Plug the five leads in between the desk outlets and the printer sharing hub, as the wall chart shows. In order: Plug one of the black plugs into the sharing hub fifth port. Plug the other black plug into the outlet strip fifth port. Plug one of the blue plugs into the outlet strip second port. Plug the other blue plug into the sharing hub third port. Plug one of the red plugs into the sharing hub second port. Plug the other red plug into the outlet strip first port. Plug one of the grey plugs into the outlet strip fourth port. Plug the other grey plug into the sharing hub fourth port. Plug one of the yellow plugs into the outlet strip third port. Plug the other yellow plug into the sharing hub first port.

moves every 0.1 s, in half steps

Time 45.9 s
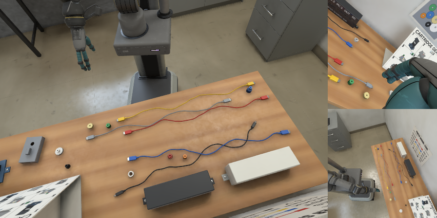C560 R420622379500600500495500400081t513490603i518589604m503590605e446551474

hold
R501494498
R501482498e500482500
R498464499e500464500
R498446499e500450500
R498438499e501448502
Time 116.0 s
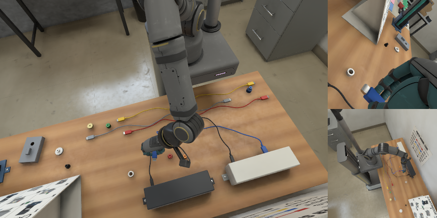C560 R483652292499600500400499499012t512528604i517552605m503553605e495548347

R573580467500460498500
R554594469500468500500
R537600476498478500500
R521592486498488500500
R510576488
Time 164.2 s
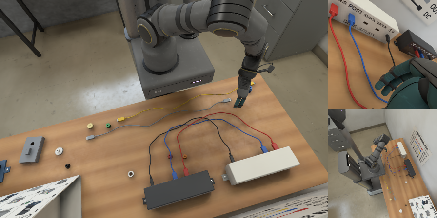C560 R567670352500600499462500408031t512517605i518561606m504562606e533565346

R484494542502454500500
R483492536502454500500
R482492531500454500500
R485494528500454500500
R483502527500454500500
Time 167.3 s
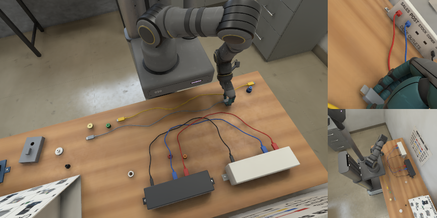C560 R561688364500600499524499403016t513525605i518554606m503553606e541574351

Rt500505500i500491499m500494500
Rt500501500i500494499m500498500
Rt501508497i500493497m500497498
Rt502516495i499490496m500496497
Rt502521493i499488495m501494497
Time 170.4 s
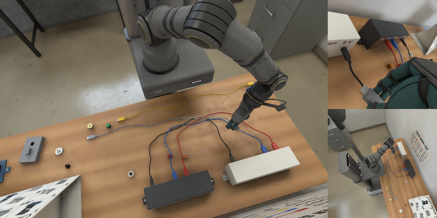C560 R556664318500600500416500445012t513526605i518550606m504551605e519563335

R514498425500542500500
R519508430498542500500
R519536442498536500500
R515564454498528500500
R510576469500518500500
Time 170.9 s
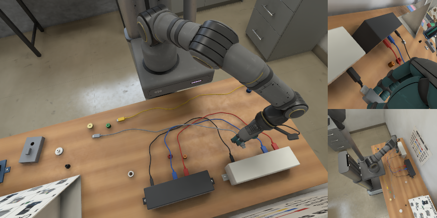C560 R560669304499600500404500472012t512526605i518550606m504551605e523576331

R504568480
R503550484
R503532486
R500518488t503519493
hold
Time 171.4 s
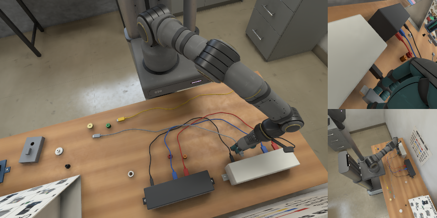C560 R561680301499600501403499476012t513526605i518550606m504551605e527586331

hold
hold
R500498500
R500498498
R501496492
R505496485
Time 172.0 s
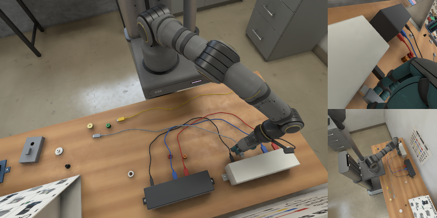C560 R561680300500600500403500476012t513526605i518550606m504551605e527586331

R505496483
R503498484
R502498488
R502498490
R503498494
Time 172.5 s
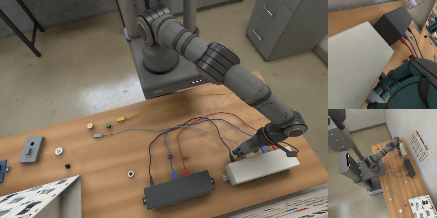C560 R562679297499600501403500476012t513526604i518550606m504551605e527588331

R505496497
R507496497
R507496497
R503498494
R499502492
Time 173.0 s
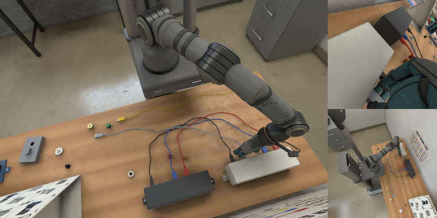C560 R563679297499600501403499476012t513527604i517552606m504551605e528589331

R498502491
hold
R499500494498500498500
hold
hold
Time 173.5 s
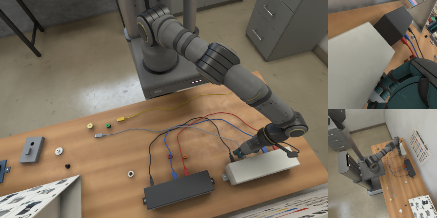C560 R563680297500600500403500476012t512527604i517551606m504551606e528589331

R499500494500502500500t504521492i500484494m500491496
R499500494500506500500t506532484i499476489m500487494
R501498492500508500500t506534481i498475487m500486493
R503498492t506535481i498475488
R504498491498506498500
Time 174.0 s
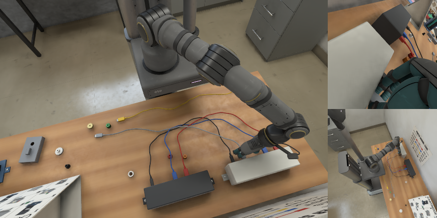C560 R563680296499600501402500480011t512528604i517551606m502551605e528590331

R504500487498508498500t507534481
R505500485500508498500
R505500483500506500500
R504498480498504500500i499474487
R504498480
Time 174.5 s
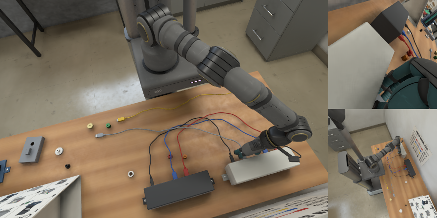C560 R563680296499600501401499484010t511528604i518551606m502551606e529593332

R502500478t506533482
hold
R501498484
hold
hold
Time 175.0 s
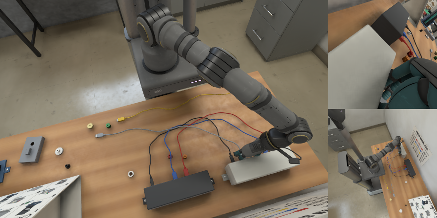C560 R563680294499600501401499485010t508529603i519551606m502553606e529594332

R500498490498496498500t509530484i497476488m502486493
R499498496498494498500t509525489i498480491m502488495
R498498502498492498500t508521492i498483493m501490496
R497498508500492498500t508518493i500485494m501491496
R496498509t507516494i501486495
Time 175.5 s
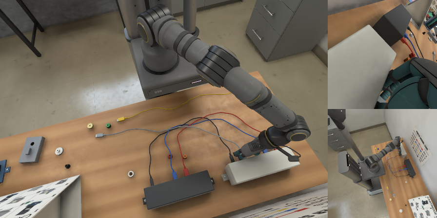C560 R563680295500600500402500480012t511528604i518551606m503552606e528591331

R497498506500496500500t506515495i499487495m501492497
Rt504514496i499488496m500493498
Rt503513496i500489496m500494498
Ri499490497m500495498
Rt502510497i499493497m500496498
R500498500t501503499i499497499m500499499
R500498498t500499500i500501500m500501500
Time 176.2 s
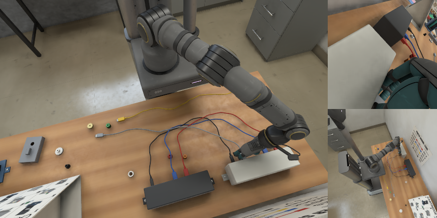C560 R563680295500600500402500479014t513526604i518552606m504552606e528590331

R501498496t500499500i500501500m500501500
R498496498t500499500
R498486500t500498500i500501500m500501500
R498470502t500497500i500502500m500503500
R496444511t500492500i500509499m500508499
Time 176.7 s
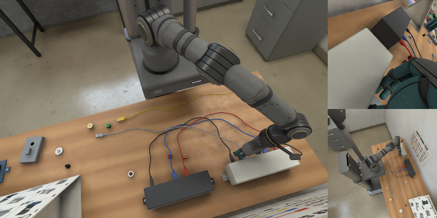C560 R563676295500600500402500479020t512523604i518555606m504555606e528589331

R492426523t500499500i500503499m500502499
R490420531t500496500i500505500m500505500
R490430531i500503500
R492454521m500503500
hold
